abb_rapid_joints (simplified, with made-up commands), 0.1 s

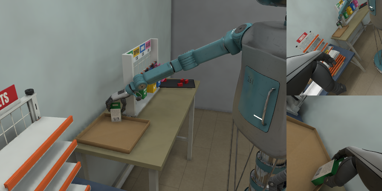R joints 55 44 -64 44 43 -21 24, 631 -509 79, 20 -20 -96, 97 -9 22, 56, tips 15 12 125, 24 82 125, 6 83 126. L joints -21 45 53 129 90 -98 -35, 273 411 273, 0 0 -100, -71 71 0, 70, tips 15 -4 125, 24 -89 126, 7 -90 126. Torso joints 377. Base. Camera 650 734 703, -13 -91 -40, -99 16 -4
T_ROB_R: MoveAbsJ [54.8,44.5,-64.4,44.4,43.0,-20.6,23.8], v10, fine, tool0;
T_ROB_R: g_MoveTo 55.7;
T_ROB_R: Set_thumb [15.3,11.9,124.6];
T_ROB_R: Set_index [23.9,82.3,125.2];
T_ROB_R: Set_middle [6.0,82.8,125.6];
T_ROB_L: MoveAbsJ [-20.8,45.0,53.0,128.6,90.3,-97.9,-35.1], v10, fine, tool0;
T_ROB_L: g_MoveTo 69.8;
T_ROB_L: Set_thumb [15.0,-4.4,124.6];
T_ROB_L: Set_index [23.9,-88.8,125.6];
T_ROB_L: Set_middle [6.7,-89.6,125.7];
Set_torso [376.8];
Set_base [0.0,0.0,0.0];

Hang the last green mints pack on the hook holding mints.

T_ROB_R: MoveAbsJ [54.9,46.7,-63.4,48.8,41.6,-23.3,25.4], v200, fine, tool0;
T_ROB_R: g_MoveTo 40.7;
T_ROB_R: Set_thumb [15.1,16.9,124.4];
T_ROB_R: Set_index [23.8,79.5,125.2];
T_ROB_R: Set_middle [5.7,80.3,125.4];
T_ROB_L: MoveAbsJ [-20.8,44.9,53.1,128.7,90.3,-97.9,-35.1], v10, fine, tool0;
T_ROB_L: g_MoveTo 70.0;
T_ROB_L: Set_thumb [15.1,-4.8,124.5];
T_ROB_L: Set_index [23.9,-89.1,125.6];
T_ROB_L: Set_middle [6.7,-90.0,125.7];
Set_base [0.1,-0.3,0.0];
